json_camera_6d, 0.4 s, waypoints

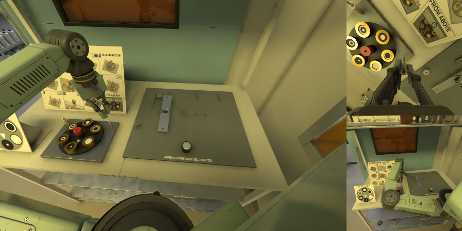R -271 -17 545, 0 67 74, 72 -51 46, 13. Base. Camera 1309, 0 -67 -74
{"arm": {"position": [-0.271, -0.017, 0.545], "rotation": [-0.691, -0.534, 0.487, 0.723, -0.512, 0.463], "gripper": 0.013}, "base": [0.000, 0.000, 0.000]}

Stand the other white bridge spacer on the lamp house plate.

{"arm": {"position": [-0.270, -0.003, 0.559], "rotation": [-0.692, -0.533, 0.486, 0.722, -0.513, 0.464], "gripper": 0.008}, "base": [0.000, 0.000, 0.000]}
